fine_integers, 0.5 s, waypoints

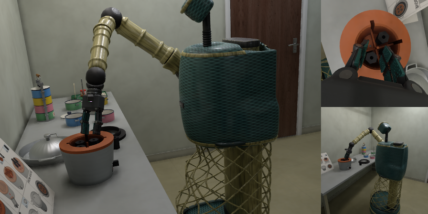R 664 183 195, 23 38 -89, 86 -51 1, 41. Base. Camera 686 1503 639, -23 -93 -27, -96 26 -8
66444,18287,19544,-24798,-14182,-5931,4141,0,0,0

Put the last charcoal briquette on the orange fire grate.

63801,13596,23255,-26629,-11336,-6383,6240,4,0,0
